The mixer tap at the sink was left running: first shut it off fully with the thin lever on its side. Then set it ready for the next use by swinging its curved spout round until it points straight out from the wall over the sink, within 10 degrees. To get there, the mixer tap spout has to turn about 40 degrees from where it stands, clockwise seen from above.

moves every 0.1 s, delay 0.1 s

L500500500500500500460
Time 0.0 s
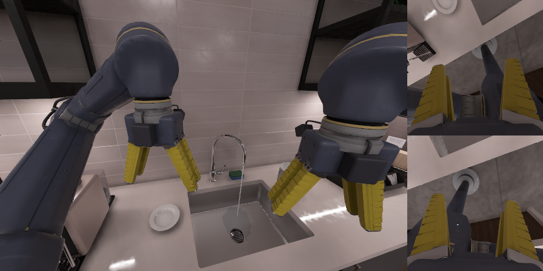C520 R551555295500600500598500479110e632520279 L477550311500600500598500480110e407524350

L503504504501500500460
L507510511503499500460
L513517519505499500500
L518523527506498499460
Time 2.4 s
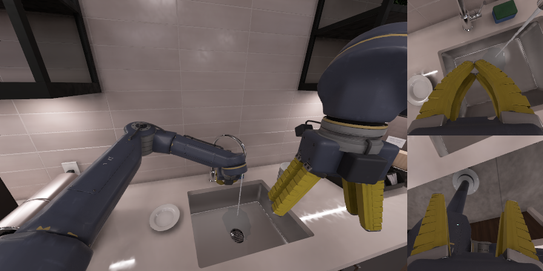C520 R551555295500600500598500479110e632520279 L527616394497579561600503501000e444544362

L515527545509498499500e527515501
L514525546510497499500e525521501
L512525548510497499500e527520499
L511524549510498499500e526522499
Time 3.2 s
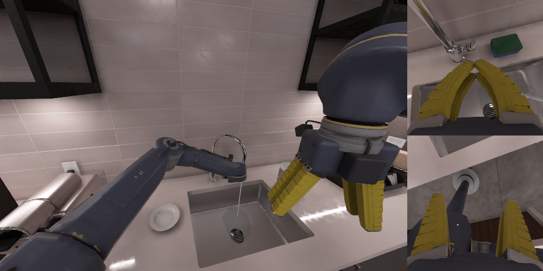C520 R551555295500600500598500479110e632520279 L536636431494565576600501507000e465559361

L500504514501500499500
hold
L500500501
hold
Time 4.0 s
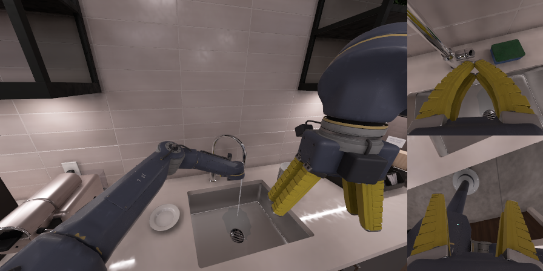C520 R551555295500600500598500479110e632520279 L536637437495564576600500507000e467563361

L495492515
L496493516
L496492519
L496495519
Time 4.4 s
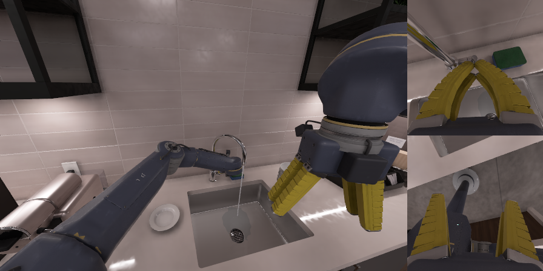C520 R551555295500600500598500479110e632520279 L534634443494565576600500507000e467563361

L496497517
L497498513
L498499510
L498500507
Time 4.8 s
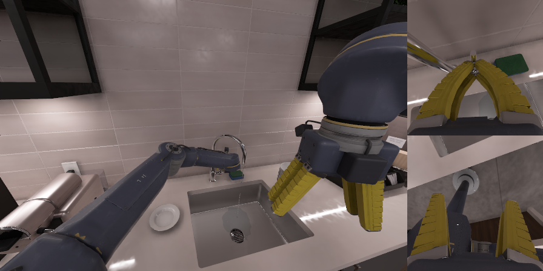C520 R551555295500600500598500479110e632520279 L533633448495565576600500507000e468564361

hold
L499500504
hold
L499500504500500500540
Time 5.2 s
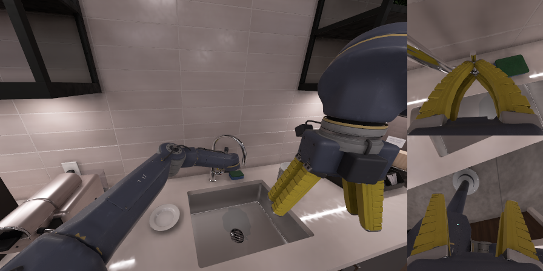C520 R551555295500600500598500479110e632520279 L533633449494564576600500507000e468565361

L500500498500500500540
L501500488500500500540
L503501473500500500540
L506500461500500500540
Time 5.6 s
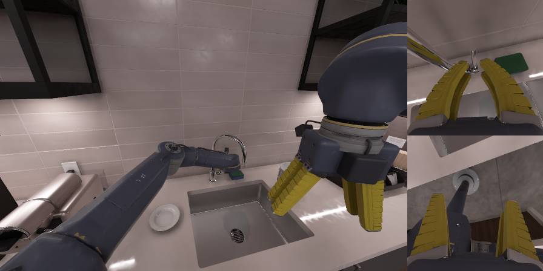C520 R551555295500600500598500479110e632520279 L533633445494564577600500507030e467563361

L510499453499498500527
L513499449497495500500
L517497448497493500500
L520496448496492500500e522488494
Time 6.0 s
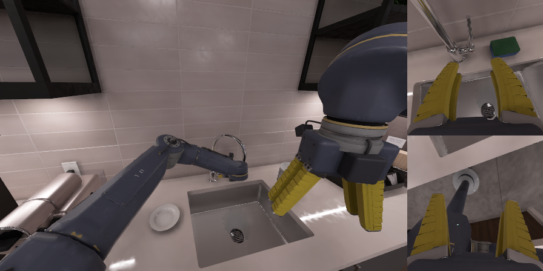C520 R551555295500600500598500479110e632520279 L537632426492565575599499511065e466557361

L525493451496492499500
L530490454496492499500
L534481463497492500500
L537472474497492500500
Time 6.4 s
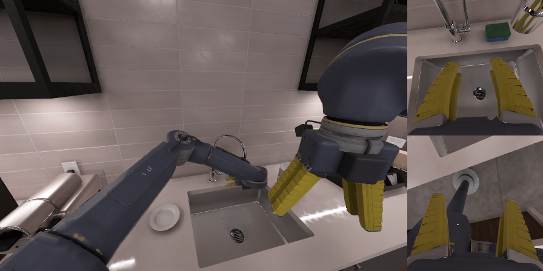C520 R551555295500600500598500479110e632520279 L548629406485569571598499522065e477551358

L532463491497492500500
L523457507496493499500
L513453520497493499500
L504454527497493499500e511486492
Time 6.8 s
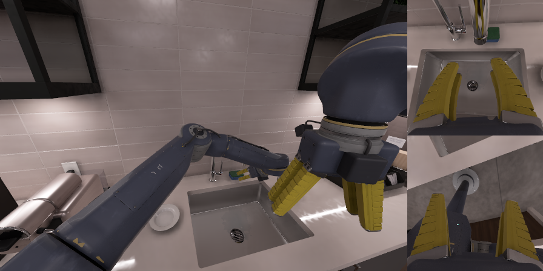C520 R551555295500600500598500479110e632520279 L559612404478572566595499532065e491544351

L498459527498494499500e508490494
L493465526498495499500
L493473520499497500500
L495481514
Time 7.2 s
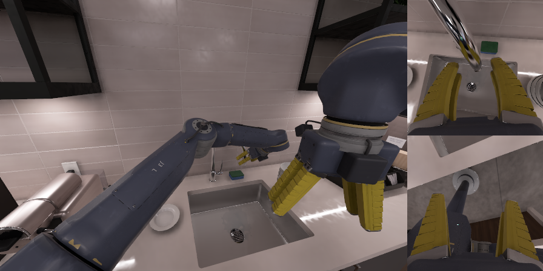C520 R551555295500600500598500479110e632520279 L558596415473575561592500540065e495538348

L497490508
L498496504
hold
hold
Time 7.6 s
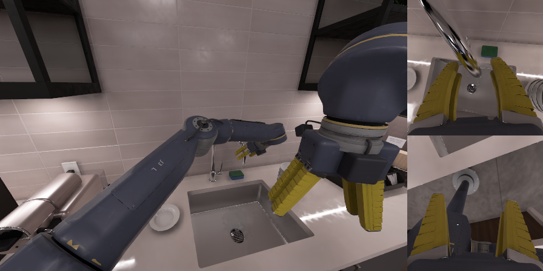C520 R551555295500600500598500479110e632520279 L557592418473575561591500541065e495537347

L499502501501500500460
L498504503500500500460
L498505504500500500460
L499504502
